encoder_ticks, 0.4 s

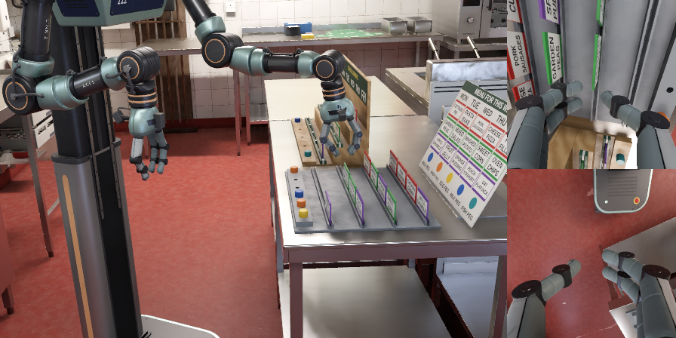R joints -24 2 133 2 -109 -90, 277 -242 169, 0 0 -100, -2 100 0, 26, tips 0 -22 146, 12 21 147, -12 21 147. L joints 28 -7 62 -11 -81 28, 601 198 109, 16 7 -98, -90 -41 -18, 22, tips 0 20 145, 12 -19 147, -12 -19 147. Torso joints 945. Base. Camera 976 -1212 594, -39 85 -35, 91 40 -4
1774,2070,3562,2072,809,1029,26,0,-22,146,12,21,147,-12,21,147,2369,1973,2754,1928,1121,2364,22,0,20,145,12,-19,147,-12,-19,147,945,0,0,2048

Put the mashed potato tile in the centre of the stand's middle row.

1773,2070,3563,2072,810,1029,26,0,-23,146,12,21,146,-12,21,146,2429,1947,2623,1913,1178,2392,22,0,20,145,12,-19,146,-12,-19,147,945,0,0,2048
